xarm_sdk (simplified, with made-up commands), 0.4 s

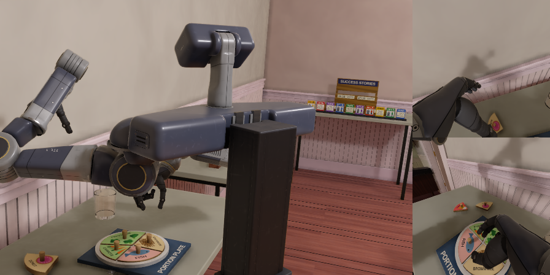R 378 -57 168, -49 30 -82, 55 83 -3, 40, tips 15 19 125, 24 74 126, 6 74 126, -10 40 66, -21 39 59. L 495 230 434, 20 -26 -94, -80 -60 0, 96, tips 15 12 123, 21 -106 124, 4 -106 125, -13 -107 122, -28 -104 102. Base. Camera -729 762 716, 71 -67 -22, -68 -73 5
right.set_servo_cartesian([378.1, -57.1, 167.6, -177.9, -35.2, 145.3])
right.set_gripper_position(352)
right.move_thumb(15.4, 19.3, 124.6)
right.move_index(23.8, 73.8, 125.6)
right.move_middle(6.2, 74.3, 125.7)
right.move_ring(-9.8, 40.4, 65.8)
right.move_little(-21.4, 38.7, 59.3)
left.set_servo_cartesian([494.6, 229.5, 434.4, -180.0, -19.2, -53.3])
left.set_gripper_position(850)
left.move_thumb(15.1, 12.0, 123.1)
left.move_index(21.1, -105.7, 124.2)
left.move_middle(4.0, -106.2, 125.3)
left.move_ring(-12.5, -106.9, 121.6)
left.move_little(-28.1, -104.4, 102.2)
base.move(0.0, 0.0, 0.0)

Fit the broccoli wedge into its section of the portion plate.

finish()
